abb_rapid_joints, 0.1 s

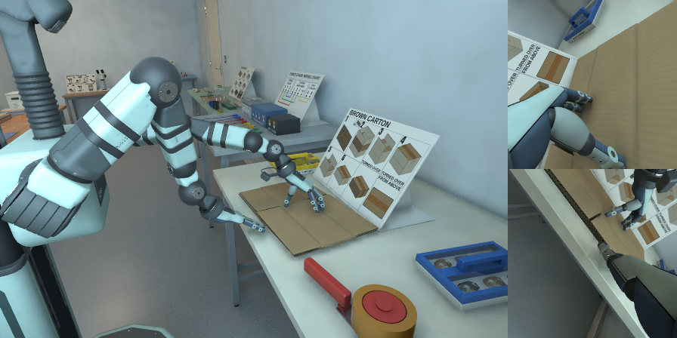R joints 135 -2 30 129 32 26 18, 438 -90 779, 0 -2 -100, 100 6 -1, 23, tips 46 88 62, 23 118 85, 4 129 86, -15 122 82. L joints 99 -10 36 33 15 -32 -47, 681 -44 801, 0 -2 -100, -75 66 -1, 81, tips 13 12 102, 18 -89 104, 0 -100 103, -11 -90 102. Torso joints 606. Base. Camera 277 -795 1282, 29 88 -38, 94 -33 -5
T_ROB_R: MoveAbsJ [134.8,-2.3,30.1,128.8,31.5,26.0,18.3], vmax, fine, tool0;
T_ROB_R: g_MoveTo 23.2;
T_ROB_R: Set_thumb [46.5,87.5,62.4];
T_ROB_R: Set_index [22.5,117.9,84.8];
T_ROB_R: Set_middle [3.6,128.8,85.8];
T_ROB_R: Set_ring [-14.9,121.8,82.1];
T_ROB_L: MoveAbsJ [98.8,-10.4,35.5,33.3,14.6,-32.3,-46.6], vmax, fine, tool0;
T_ROB_L: g_MoveTo 80.6;
T_ROB_L: Set_thumb [12.8,12.0,102.5];
T_ROB_L: Set_index [17.8,-88.6,104.4];
T_ROB_L: Set_middle [-0.4,-100.4,102.6];
T_ROB_L: Set_ring [-10.5,-90.0,102.1];
Set_torso [605.6];
Set_base [0.0,0.0,0.0];

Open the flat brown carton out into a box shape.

T_ROB_R: MoveAbsJ [134.8,-2.2,30.1,128.6,31.4,25.7,18.1], vmax, fine, tool0;
T_ROB_R: g_MoveTo 23.8;
T_ROB_R: Set_thumb [46.3,87.6,62.4];
T_ROB_R: Set_index [22.8,120.0,81.7];
T_ROB_R: Set_middle [3.7,129.0,85.6];
T_ROB_R: Set_ring [-15.3,121.2,81.6];
T_ROB_L: MoveAbsJ [98.2,-10.3,35.0,34.4,15.4,-32.9,-46.6], vmax, fine, tool0;
T_ROB_L: g_MoveTo 76.2;
T_ROB_L: Set_thumb [12.8,4.0,104.5];
T_ROB_L: Set_index [17.7,-89.0,104.3];
T_ROB_L: Set_middle [3.7,-76.4,106.6];
T_ROB_L: Set_ring [-10.5,-90.1,102.1];
Set_torso [604.7];
Set_base [0.0,0.1,0.0];
